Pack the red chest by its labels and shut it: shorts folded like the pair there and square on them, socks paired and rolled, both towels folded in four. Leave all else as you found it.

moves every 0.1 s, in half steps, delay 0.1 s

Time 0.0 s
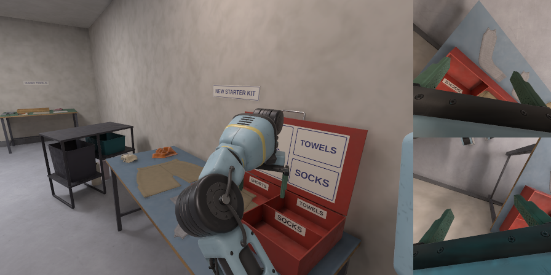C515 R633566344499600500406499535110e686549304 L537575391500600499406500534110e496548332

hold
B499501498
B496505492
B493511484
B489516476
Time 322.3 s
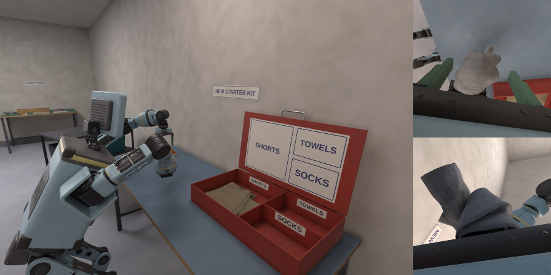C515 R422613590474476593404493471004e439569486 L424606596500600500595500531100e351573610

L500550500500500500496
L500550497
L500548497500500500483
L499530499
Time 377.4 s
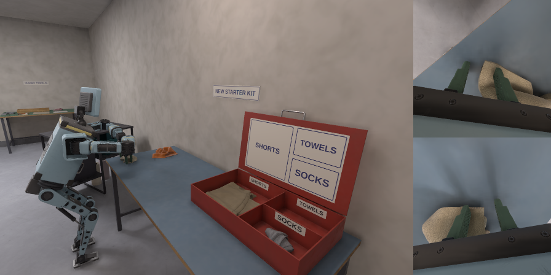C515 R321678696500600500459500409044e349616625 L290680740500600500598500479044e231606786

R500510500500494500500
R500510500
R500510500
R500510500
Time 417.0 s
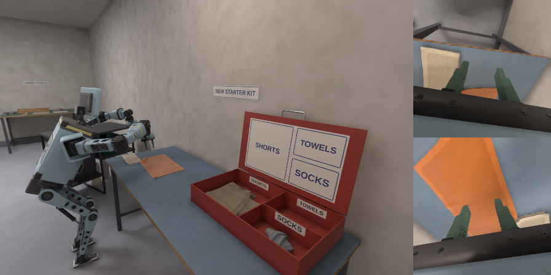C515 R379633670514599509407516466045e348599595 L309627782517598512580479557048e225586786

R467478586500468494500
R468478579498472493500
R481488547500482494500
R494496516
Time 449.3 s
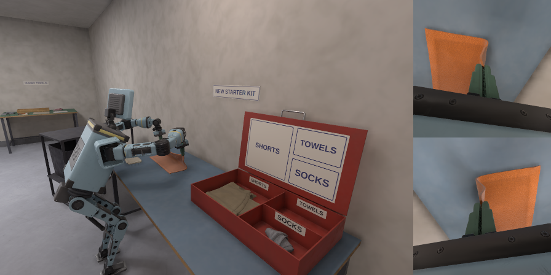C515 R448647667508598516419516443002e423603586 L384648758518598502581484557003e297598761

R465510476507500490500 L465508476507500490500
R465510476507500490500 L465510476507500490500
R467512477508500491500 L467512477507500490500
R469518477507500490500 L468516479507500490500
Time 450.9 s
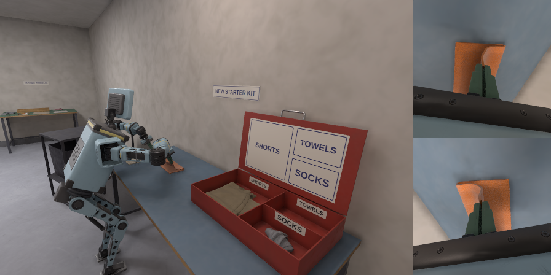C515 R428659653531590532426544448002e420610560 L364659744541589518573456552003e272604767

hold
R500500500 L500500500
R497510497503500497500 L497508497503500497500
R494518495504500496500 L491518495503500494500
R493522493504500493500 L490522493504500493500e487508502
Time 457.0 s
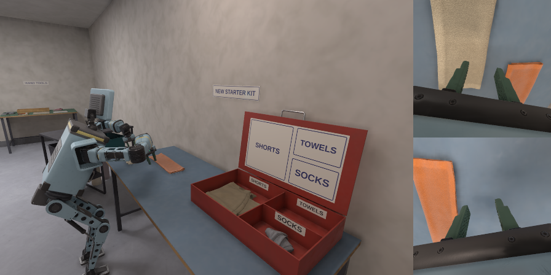C515 R391653642522597514439525425047e389605558 L320653732522596516585473546048e239598758

R516482553495472493500 L499482499507532504500
R516480553495470493500 L499482499509532502500
R515480555495470493500 L500480500511532502500
R515480555494470495503 L500480500510532504503
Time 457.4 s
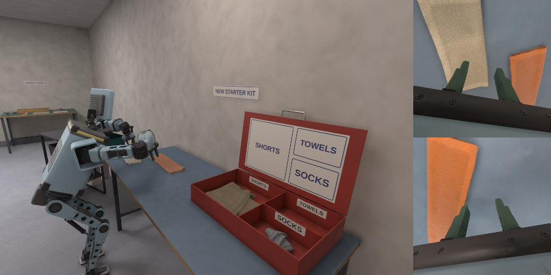C515 R395649655523596515461523411047e390603570 L320649732523596517595474518048e239597758

R515480555494470495500e496482551 L499482499510532504500e493486499
R515482555495472493500e495480550 L500482500509532502500
R515482555495472493500 L499482499509532502500
R515482555495472493503 L500482500510532504503
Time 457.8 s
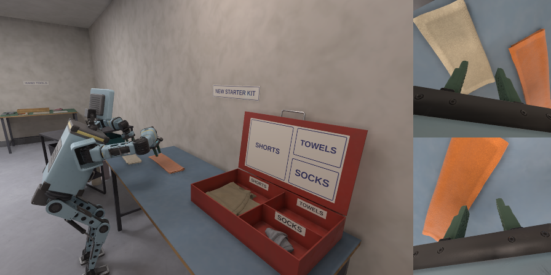C515 R397645666523596516481521404050e389600581 L320645732524595518597476496051e238595758

R513484550494470492500 L500486500510532504500
R509486546494470492500 L501492499510530504500
R507488545494472492500 L501494499513530504500
R507488545494472492500 L501494499514532502500
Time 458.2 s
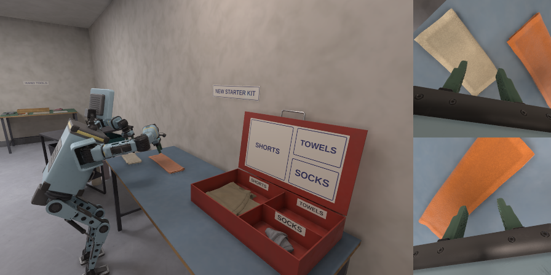C515 R400641679525595517507516401053e387598592 L320642731526595519593481468054e237594758

R507488545494472492500 L501494499513532504500
R506488546494472492504 L501496499513532504504
R508488548493472493500 L501496499511532502500
R508488548494472495505 L500494497511530502500e493492499
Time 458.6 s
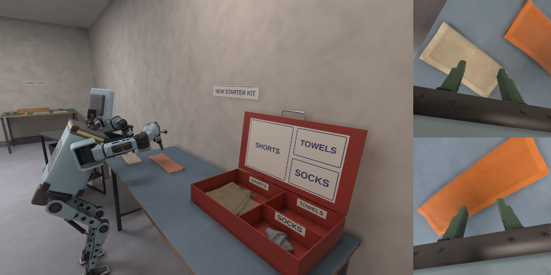C515 R401639687526595518526511404053e384596602 L320641731528594522584487447058e238593758

R506488546495472493500 L501494499513530504500
R507488545494472492500 L501494499513532504500
R507486545494472492500 L501494499511532502500
R506488544494472492500 L500496500511530502503
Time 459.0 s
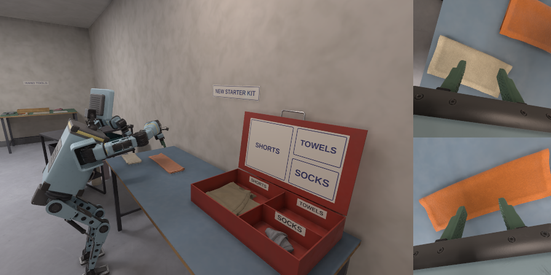C515 R403636699527595518549503413058e379595612 L320639731532592523566496425058e237592757

R504494528497484494500 L499498499507518501500
hold
R501500499
hold
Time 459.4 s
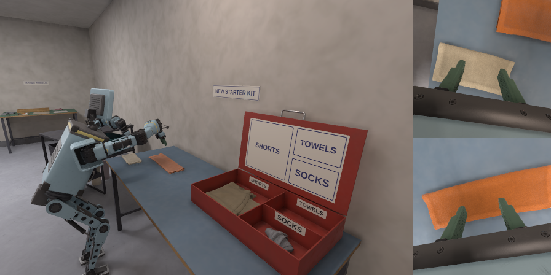C515 R404635704528594519557500418058e375595619 L320639730533591523557500418061e236593758

hold
hold
R501528501e503506497 L497524500501500501500
R504558501 L494550500501502501500
R506568503500498500500 L494560500
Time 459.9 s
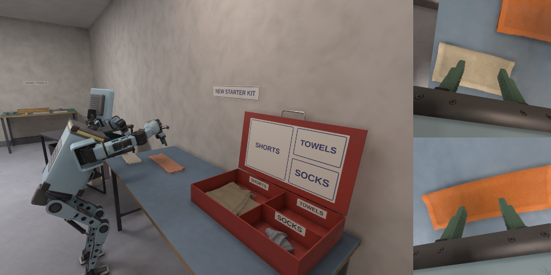C515 R404637704528594519557500418058e375595618 L320641730533591524558500418061e236593758

R504566504 L494560500500502500500
R504566501 L494558497e500520503
R504568501 L493558496500502500500e501518501
R504566501 L493558499500502500500
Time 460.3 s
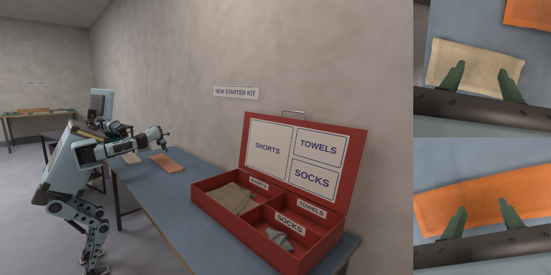C515 R405653704528594519558500418058e377603618 L319654730533591523556501417061e235599759

R503566503 L492558500501502501500
R506566503 L493558499501502501500
R504562501 L494556497500502500500
R503546500 L497542500
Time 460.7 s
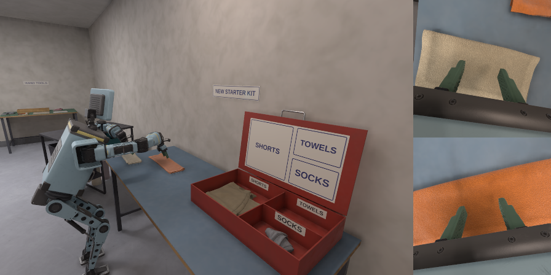C515 R406667705528594519558500418058e377611619 L317667730533591524555502417061e236605759

R499530501e499510501 L499528501
R499522501e497504503 L500522500
R500520500 L500522500
R500522500 L500522500
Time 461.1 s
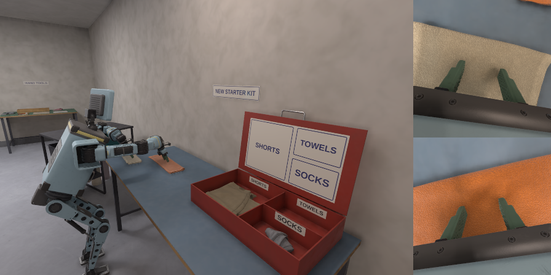C515 R406675705528594519558500418058e377615619 L317675730533591523555502416061e236608760

R500522500 L500522500
R500512500 L500512500
L500506500
hold
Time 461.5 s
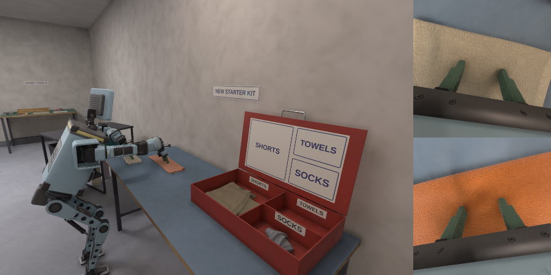C515 R406679705528594520558500418058e376616619 L317678730533591524555502416061e236610760

hold
R500508500499500501496 L500506500499500501494
hold
hold
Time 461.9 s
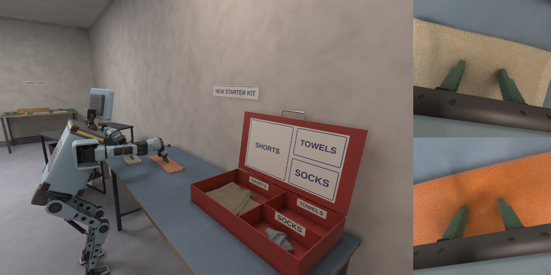C515 R406679705528594520558500418055e376616619 L317678730533591523555501416055e236610760

R501508499500500500500
R501508499500500500494 L500506500501500501495
hold
hold
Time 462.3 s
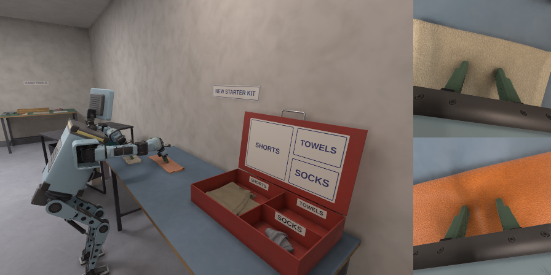C515 R406679705528594520558500418049e376617619 L317678730533591524555502416050e236610760

R500508500499500501495 L499506501499500501494
hold
hold
R501508499500500500495 L500506500500500500495
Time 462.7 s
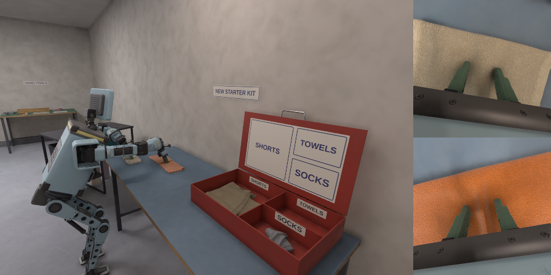C515 R406679705528594520558500418044e376617619 L317678730534591523555501416044e236610760

hold
hold
R500508500499500501494 L500506503500500503494
hold
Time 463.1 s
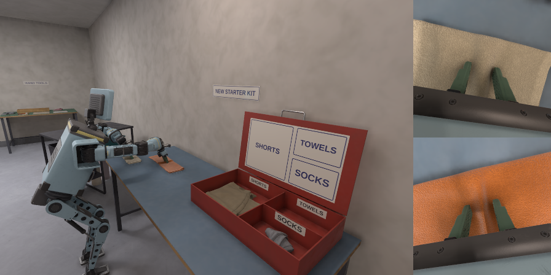C515 R406679705528594520558500418034e377617619 L317678730534591524555501416034e236610760

hold
R500508500497500500495 L500506500499500501495
hold
R501508499500500500500
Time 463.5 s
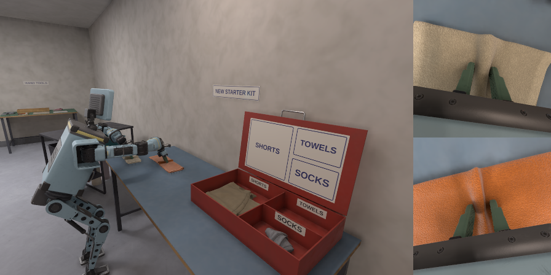C515 R406679705528594520558500418029e376617619 L317678730533591523555502416029e236610760

hold
R501508499499500501494 L500506500500500500494
hold
hold
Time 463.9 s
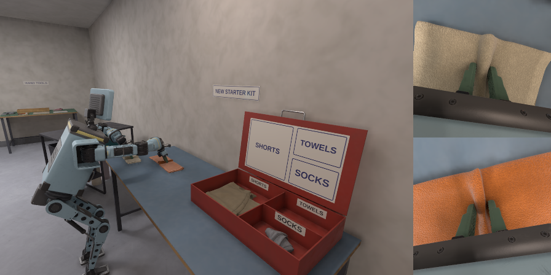C515 R406679705528594520558500418023e376617619 L317678730534591524555501416023e236610760

hold
R500508500500500500494 L500506503500500503495
hold
hold
hold
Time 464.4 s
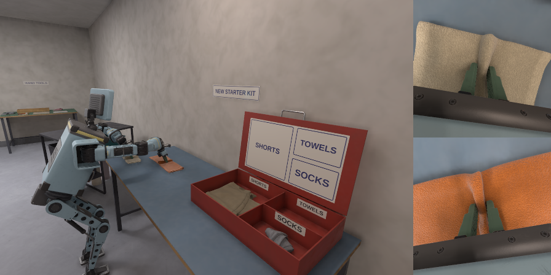C515 R406679705528594520558500418018e376617619 L317678730533591524555502416019e237610760

R501508499499502501491 L501506501500500500490
R501508499499502501491 L500506500500500500490
R501508501500500500494 L499506501499500501493
R501508501500500500494 L499508501499500501493
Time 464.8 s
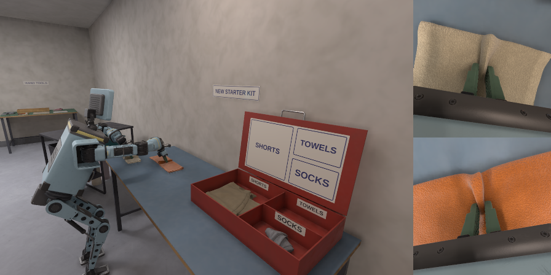C515 R406679705528594520557500418009e376617619 L317678730534591524555502416013e236610760

R500508500499500501495 L500506500500500500494
R500508500499500501495 L500506500500502500494
L500508500499502501494
hold
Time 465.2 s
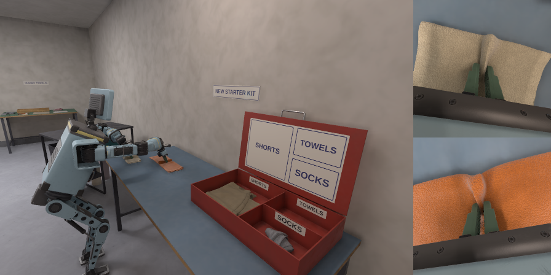C515 R406679705528594520558500418008e376617619 L317678730534591524554502416012e236610760

hold
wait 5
R501490499 L500488500
R501472499 L500472500e497478500
R500460500 L501462501
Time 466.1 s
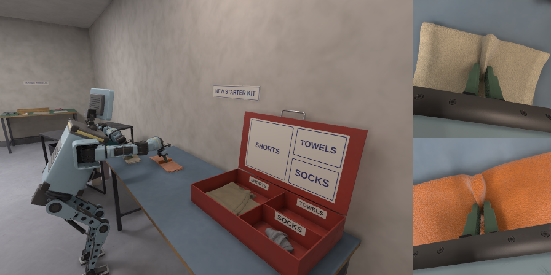C515 R406677705528594520557500418008e376616619 L317676730534591523554501416011e236610760

R500456500 L500456500
R500452500 L500456500
R500456500 L500458500501500501500
R500452500499500499500e497468500 L501452501
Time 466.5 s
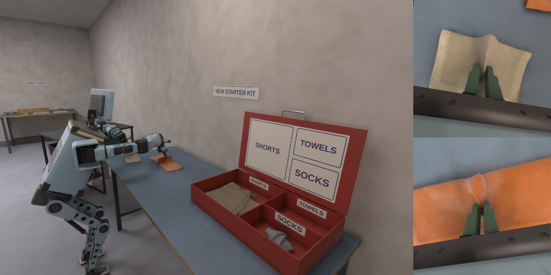C515 R406667705528594520557501418008e377612618 L317667730533591523554501416011e235605759

R499450499e497466500 L501448501
R496444499 L501446501
R497448497 L500448500
R499444499 L503446500
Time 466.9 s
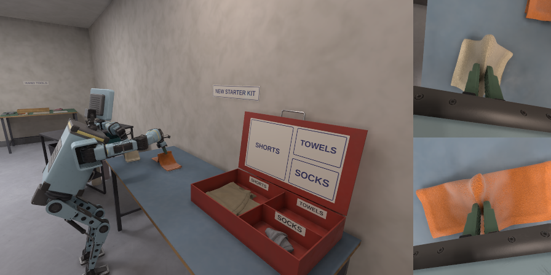C515 R406656704528594519558500418008e377605618 L317656730533591523554502416011e234600759

R497448497 L501448499
R497448497 L501448499
R499446499 L503446500
R497446500 L501446501
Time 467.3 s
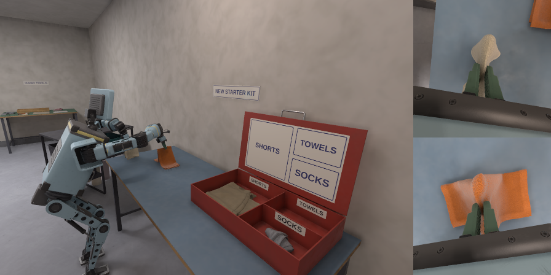C515 R405644704528594520557500418008e376600618 L317644730533591523554502416011e233595758

R497446497 L503446500e501470493
R498446485 L509450502
R500446473e506466476 L516454504
R502448469 L517456502
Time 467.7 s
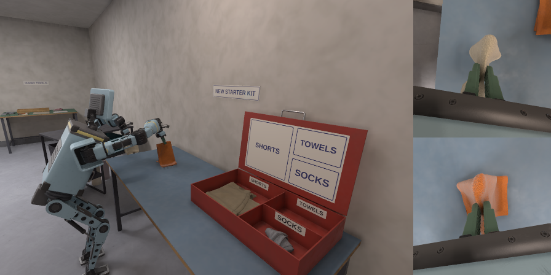C515 R405632702528594520558500418008e375594618 L319632730533592523554502416011e234590757

R500446467 L516456504
R499446469 L516454504
R500446467 L517456505
R500446467 L519456504
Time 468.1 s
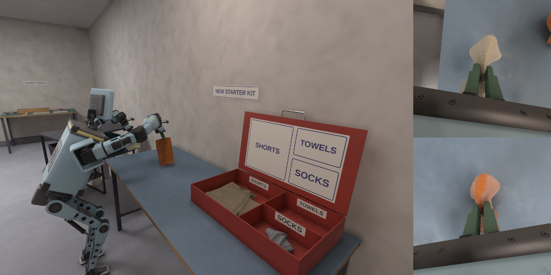C515 R405620695528594520558500418008e377587611 L322622731533592523554502416011e237586756

R500448467 L517454502501500499500
R499446469 L517454502e512474490
R499450472 L516460504
R501468482 L509476502
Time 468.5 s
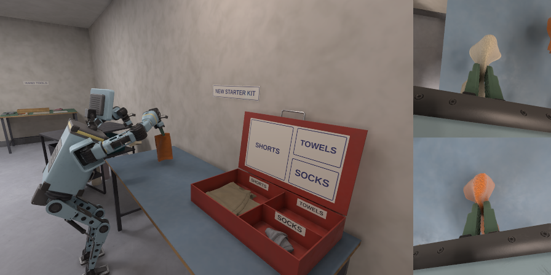C515 R405608688528594520558500418008e378582606 L326612732533591523554502416011e241581754

L503492503
hold
L500500500
hold
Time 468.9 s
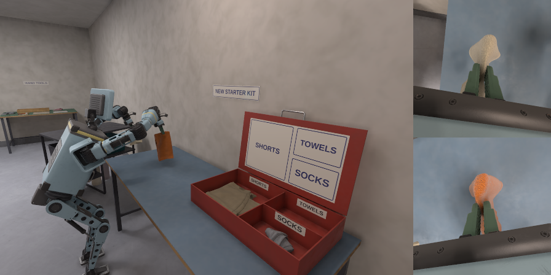C515 R405605686528594520558500418008e378580605 L327610732533591523554502416011e242580753

hold
hold
hold
hold
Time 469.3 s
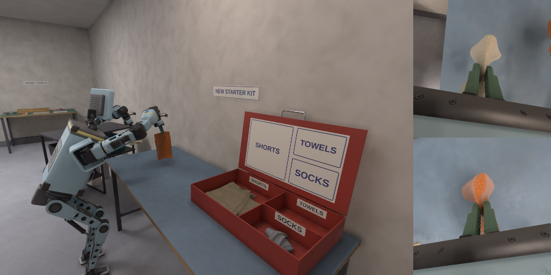C515 R405605686528594520558500418008e378580605 L327610732533591523554502416011e242580753

hold
hold
hold
hold
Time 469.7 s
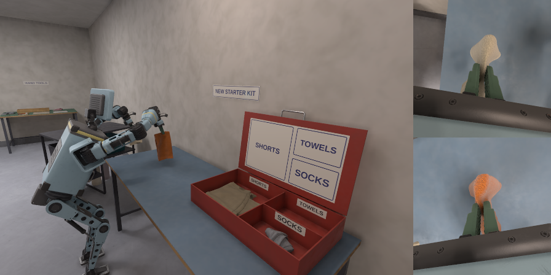C515 R405605686528594520558500418008e378580605 L327610732533591523554502416011e242580753

hold
hold
hold
hold
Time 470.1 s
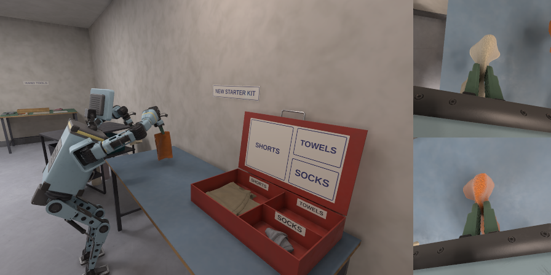C515 R405605686528594520558500418008e378580605 L327610732533591523554502416011e242580753

hold
hold
hold
hold
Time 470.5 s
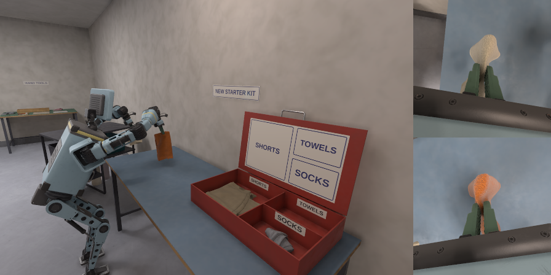C515 R405605686528594520558500418008e378580605 L327610732533591523554502416011e242580753

hold
hold
hold
hold
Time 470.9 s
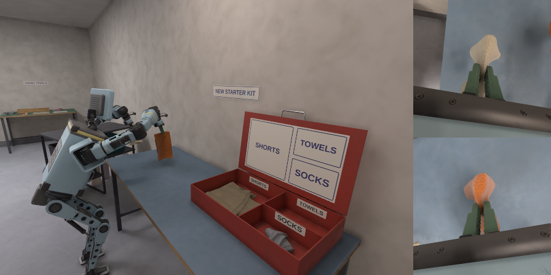C515 R405605686528594520558500418008e378580605 L327610732533591523554502416011e242580753

hold
hold
hold
hold
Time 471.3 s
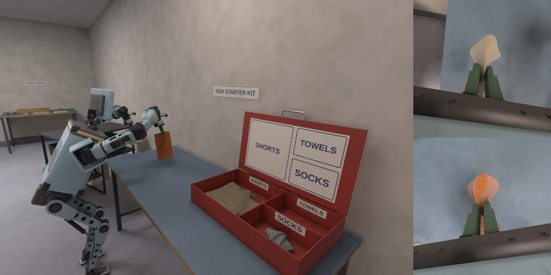C515 R405605686528594520558500418008e378580605 L327610732533591523554502416011e242580753

hold
hold
hold
hold
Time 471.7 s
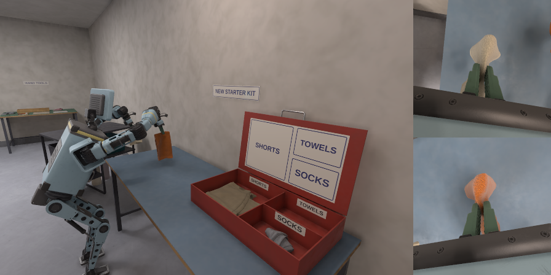C515 R405605686528594520558500418008e378580605 L327610732533591523554502416011e242580753

hold
hold
hold
hold
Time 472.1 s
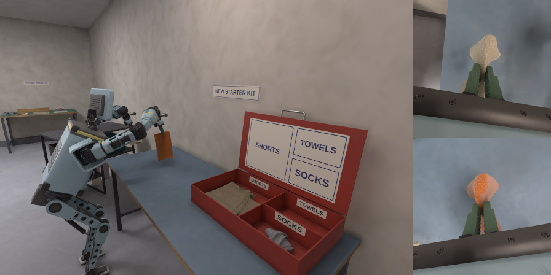C515 R405605686528594520558500418008e378580605 L327610732533591523554502416011e242580753

hold
hold
hold
hold
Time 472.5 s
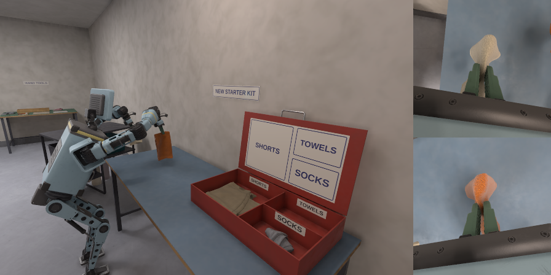C515 R405605686528594520558500418008e378580605 L327610732533591523554502416011e242580753

hold
hold
hold
hold
